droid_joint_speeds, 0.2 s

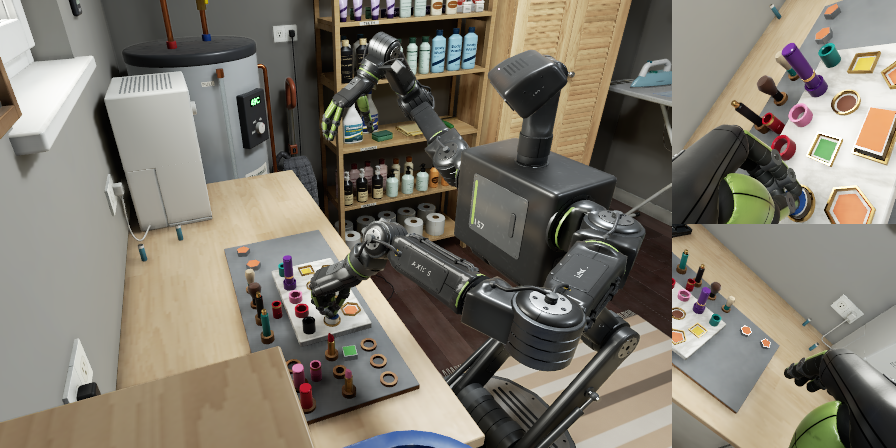R joints 51 108 4 120 114 -96 29, 286 -381 295, 0 -1 -100, 100 0 0, 96, tips 15 -12 123, 21 106 124, 4 106 125, -13 107 122, -28 104 102. L joints 94 27 -89 105 67 -62 44, 510 -19 55, 3 -1 -100, -77 64 -3, 0, tips 16 -44 124, 23 -51 124, 6 -47 123, -9 -41 57, -22 -41 52. Torso joints 342. Camera 786 659 674, -34 -80 -49, -91 41 -3

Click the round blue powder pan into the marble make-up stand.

[-0.02, 0.00, 0.00, -0.01, 0.00, 0.01, 0.00, 0.00, 0.000, 0.000, 0.000, 0.000, 0.000, 0.000, 0.000, 0.000, 0.000, 0.000, 0.000, 0.000, 0.000, 0.000, 0.000, 0.01, -0.01, 0.00, 0.00, 0.01, -0.01, 0.00, 0.99, 0.000, 0.000, 0.000, 0.000, 0.000, 0.000, 0.000, 0.000, 0.000, -0.005, -0.004, -0.002, 0.000, 0.000, 0.000, -0.001]
